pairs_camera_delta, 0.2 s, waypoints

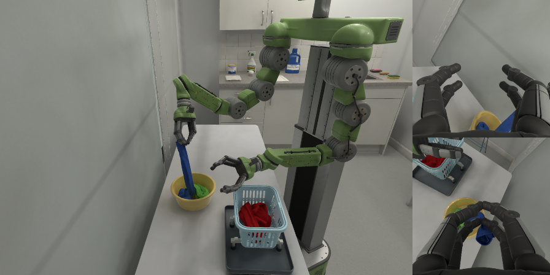R -88 17 1030, 6 99 -12, -88 0 -47, 0, tips 19 -1 147, 18 7 148, -18 6 148, -18 -8 148. L 52 150 907, -88 24 -41, -39 -86 33, 75, tips 18 45 146, 18 -45 147, -18 -45 146, -18 45 147. Base. Camera 821, -2 -89 -45

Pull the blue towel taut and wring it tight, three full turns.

R: position x=+0 y=-48 z=-24 rotation rx=-2.7 ry=+22.0 rz=-1.3 thumb thumb_x=+0 thumb_y=+37 thumb_z=-30 index index_x=+0 index_y=-51 index_z=-48 middle middle_x=+0 middle_y=-51 middle_z=-48 ring ring_x=+0 ring_y=+52 ring_z=-48 | L: position x=-7 y=-18 z=-1 rotation rx=-26.0 ry=+4.2 rz=-6.1 grip=+1 thumb thumb_x=+0 thumb_y=+1 thumb_z=+0 index index_x=+0 index_y=+0 index_z=+0 middle middle_x=+0 middle_y=+0 middle_z=+0 ring ring_x=+0 ring_y=+1 ring_z=+0 | base forward=+0 left=+0 turn_left=+0.0
